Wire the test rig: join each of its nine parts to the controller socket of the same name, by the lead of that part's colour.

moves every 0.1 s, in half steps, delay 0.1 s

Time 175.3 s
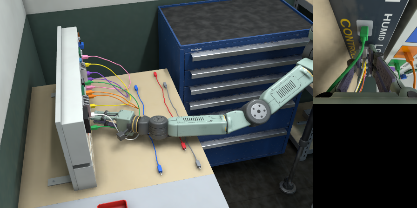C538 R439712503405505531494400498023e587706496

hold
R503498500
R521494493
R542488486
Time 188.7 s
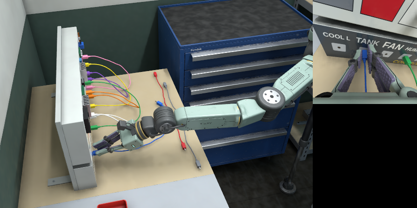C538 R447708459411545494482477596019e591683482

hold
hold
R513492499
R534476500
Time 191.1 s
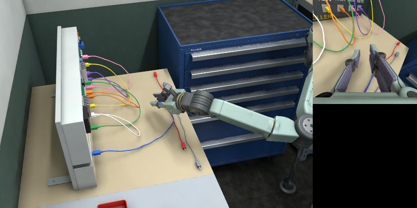C538 R497708525441544568561469573023e618701465

R510510533501514499500
R506504514
hold
hold
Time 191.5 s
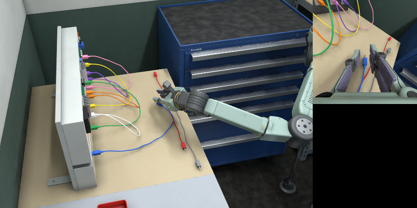C538 R499709531448544573567468567023e617702467

hold
hold
hold
R499500499
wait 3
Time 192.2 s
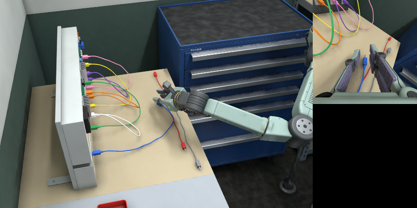C538 R498709531448544573567468567023e617702467

R503518506500504497496
R507534510501506496500
R508538511503506497500
R507530510
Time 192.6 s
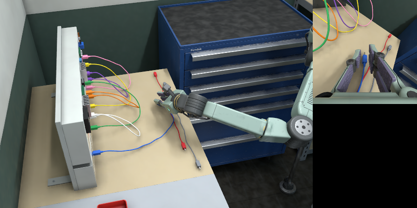C538 R499714532451544575568466565019e616704468

R507528507
R507524507
R504514504
hold
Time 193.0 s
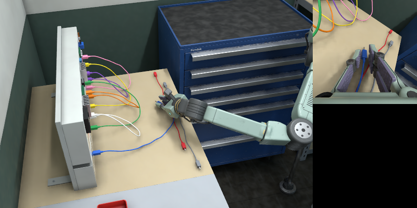C538 R501720534451544575569466564019e618708469

hold
R500500500501500499481
hold
hold
hold
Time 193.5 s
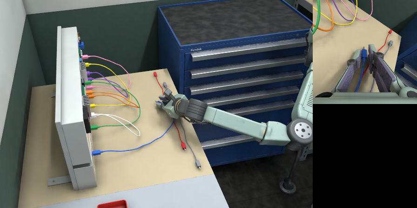C538 R501720534451544576569465564014e618708469

hold
R499502499
hold
hold
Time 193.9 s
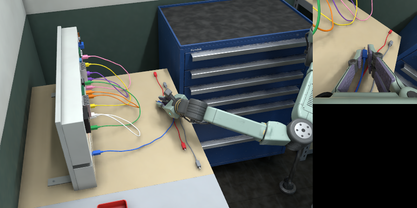C538 R501719534451544576569465564013e618708469

R500502500497500500500
hold
hold
R490478490500498500500
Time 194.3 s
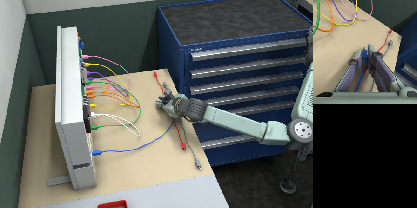C538 R501719534451544575569466564012e618708469

R480452480500494500500
R468438467500484500500
R458440457499472501500
R452442449499464501500
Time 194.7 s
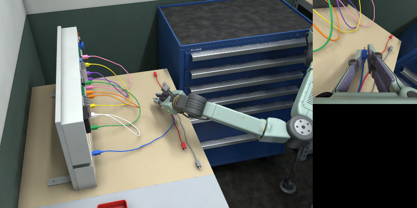C538 R497712530448544573565466568012e616703467

R452446446500462503500
R452448446500462503500
R449446446499462501500
R449448446497462500500
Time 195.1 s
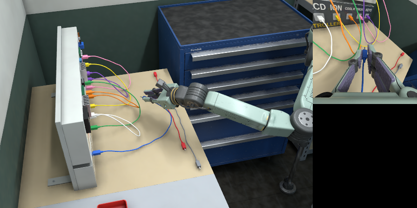C538 R487700519430544556545467583012e616692464

R452450446497462503500
R452448446497460503500
R451448447499460501500
R451452450497462500500
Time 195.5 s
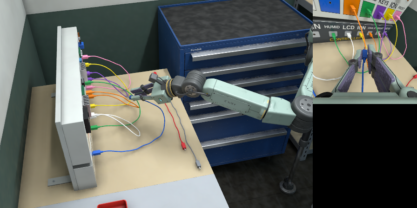C538 R475687506416544531518469593012e612674464

R448460450497462500500
R449470457499464501500
R446480466499466501500
R441494474497472500500
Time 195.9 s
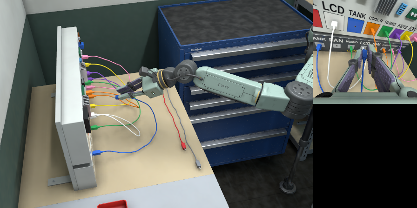C538 R464679497411544508493469595012e604666469

R436506481497478500500
R443510486497486500500
R453508490
R473504493500498500500
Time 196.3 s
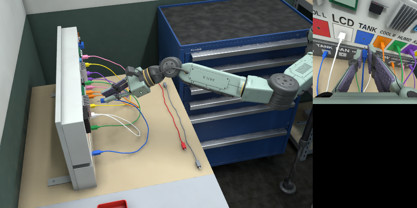C538 R452680493410544495481471594012e593666478

R490502499500498500500
R499502499
hold
hold
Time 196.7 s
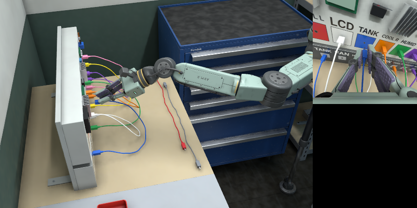C538 R449680493410544494480471594012e592666479

hold
R487500496
R475500494
R473500496
